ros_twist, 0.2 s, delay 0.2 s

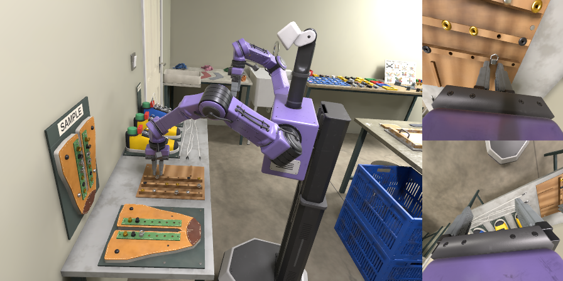R 326 -224 318, 0 0 -100, 0 100 0, 94. L 561 195 36, 0 -1 -100, 96 29 0, 17. Base. Camera 140 1113 707, 19 -87 -45, -97 -25 8

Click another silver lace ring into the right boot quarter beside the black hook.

right_twist: {linear: {x: 0.000, y: 0.000, z: 0.000}, angular: {x: 0.00, y: 0.00, z: 0.00}}
right_gripper: {position: 0.094}
left_twist: {linear: {x: 0.000, y: 0.000, z: 0.000}, angular: {x: 0.00, y: 0.00, z: 0.00}}
left_gripper: {position: 0.017}
cmd_vel: {linear: {x: 0.000, y: 0.000}, angular: {z: 0.00}}
